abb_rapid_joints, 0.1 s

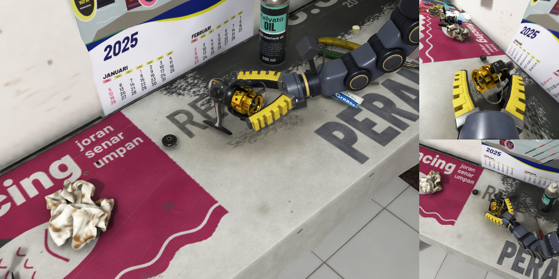R joints -7 27 -25 24 -110 24 -7, 531 106 61, 95 -26 -17, -24 -96 15, 65. Camera 785 619 564, -23 -66 -72, -92 39 -6
MoveAbsJ [-6.8,26.7,-24.6,24.0,-109.7,24.2,-6.5], vmax, fine, tool0;
g_MoveTo 65.2;

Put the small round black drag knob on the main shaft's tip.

MoveAbsJ [-9.3,26.3,-25.5,24.8,-106.4,24.1,-3.8], vmax, fine, tool0;
g_MoveTo 63.9;
